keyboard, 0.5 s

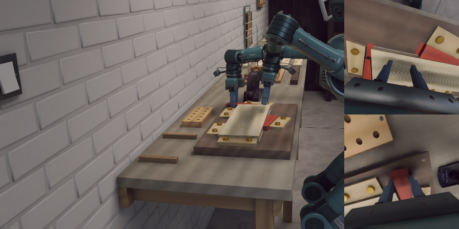R 245 475 1838, 0 100 0, 39 0 92, 39. L 350 429 1684, -17 99 1, -31 -5 -95, 48. Base. Camera 523, -2 27 96, 100 6 0

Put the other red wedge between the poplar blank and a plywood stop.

R> z11
